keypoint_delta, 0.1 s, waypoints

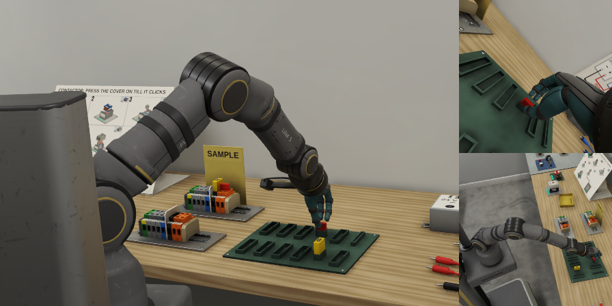R 155 512 1441, 8 98 16, 47 -17 87, 20, tips 12 23 104, 20 56 105, 6 56 105. Base. Camera 555, -2 24 97, 100 7 0

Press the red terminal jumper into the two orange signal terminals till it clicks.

R500508500504499509495502491t500505500i500495500m500493500 B500500500
